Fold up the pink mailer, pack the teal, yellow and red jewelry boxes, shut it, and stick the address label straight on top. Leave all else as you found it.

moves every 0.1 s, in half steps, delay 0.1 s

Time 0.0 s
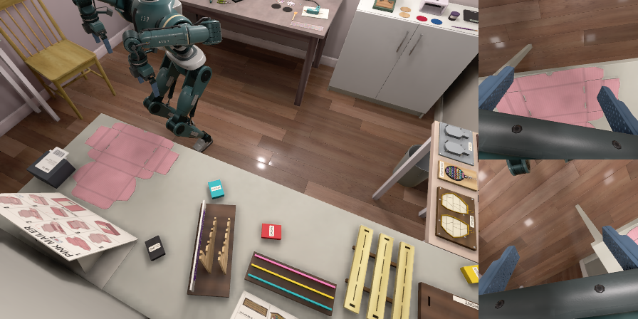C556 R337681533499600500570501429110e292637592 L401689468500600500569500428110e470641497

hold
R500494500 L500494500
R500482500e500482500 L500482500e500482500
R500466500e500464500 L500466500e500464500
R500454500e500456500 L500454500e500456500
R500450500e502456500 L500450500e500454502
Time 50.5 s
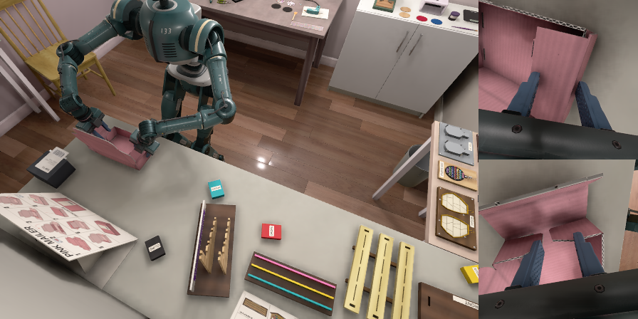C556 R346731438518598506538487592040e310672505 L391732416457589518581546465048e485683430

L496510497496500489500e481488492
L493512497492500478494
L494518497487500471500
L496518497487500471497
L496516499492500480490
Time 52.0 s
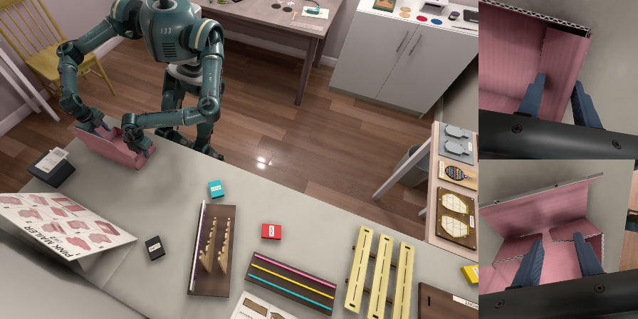C556 R346731438518598507538487591039e311672505 L391736415491600503591509461034e470678427

L500532498496500487500
L500530500
L504522499
L509514498500500500493
L509508496
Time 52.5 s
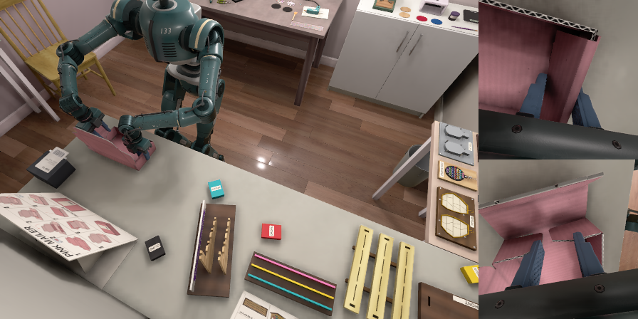C556 R346731438518598507538486591039e311672505 L392741414498600500592501460025e466679427

L507506497500500498490
L509506496498500498490
R498514500 L509506496499500496490
L507506497499498494491
L504506499499498494492
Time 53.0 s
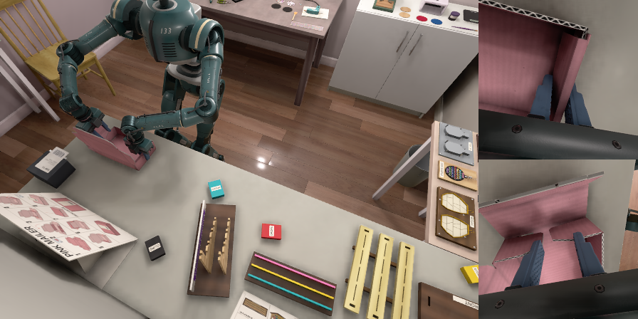C556 R346731438518598506538487592040e310672505 L393741414497600500592503460014e468679427

L504506499499500494493
L502506498499500494507
hold
hold
hold
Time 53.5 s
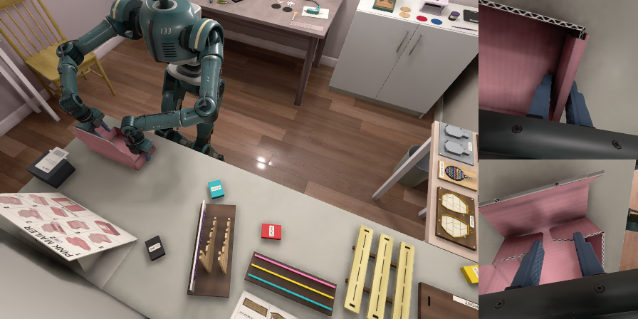C556 R346731438518598506538487592040e311672505 L393742414499600500592501460019e467679427

L500492500
L500456500
L500422498
L505430497e504466491
L507462495e507474493
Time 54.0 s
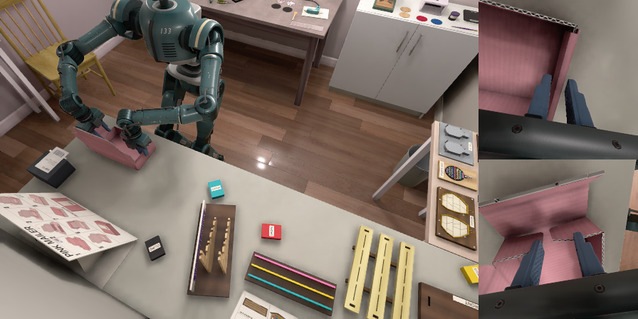C556 R346731438518598506538487592040e311672505 L394729414499600500592501460019e468674426

L509492496
L509512496
L505530497
L500538498
L500532498
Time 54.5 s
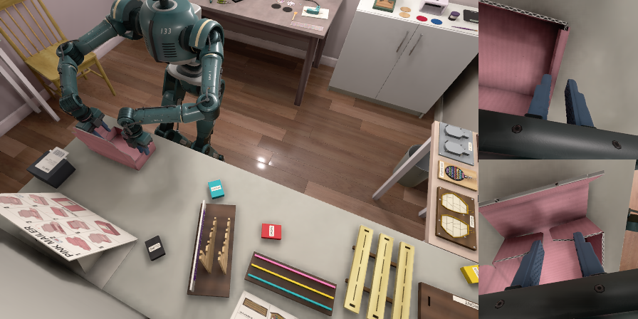C556 R346731438518598506538487592040e310672505 L395730413499600500592501460019e470673426

L503532496
hold
hold
hold
hold
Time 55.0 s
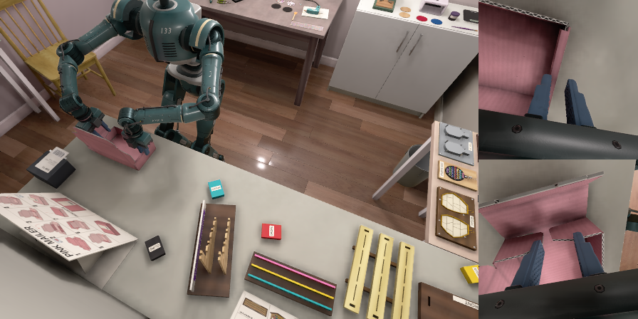C556 R346731438518598506538487591039e311672505 L395730413498600500592502460019e470674426

hold
hold
hold
hold
hold
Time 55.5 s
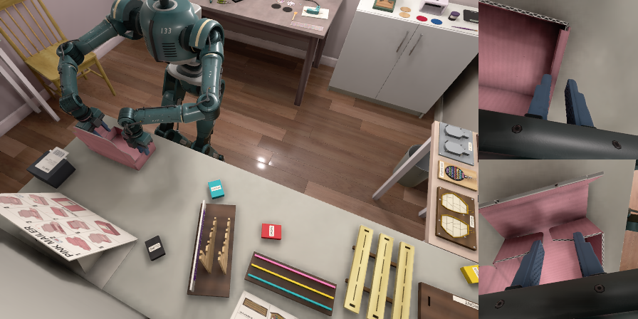C556 R346731438518598506538487591039e311672505 L395730413498600500592502460019e470674426

hold
hold
hold
hold
hold
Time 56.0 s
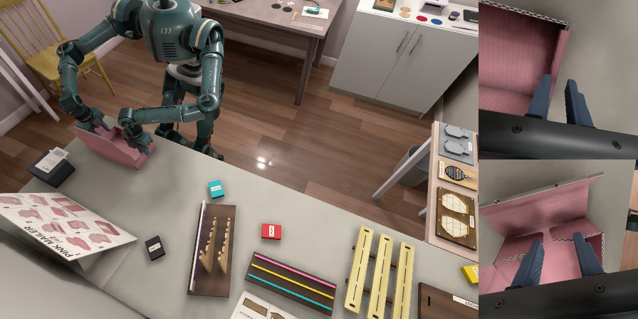C556 R346731438518598506538487591039e311672505 L395730413498600500592502460019e470674426

L503514496498510498500
R500510500502502500505 L501498496498520500500
R500484502 L498486498498530500500
R500460502500508500500 L494476501498534502500
R500450502503520496500 L487476506499536504500
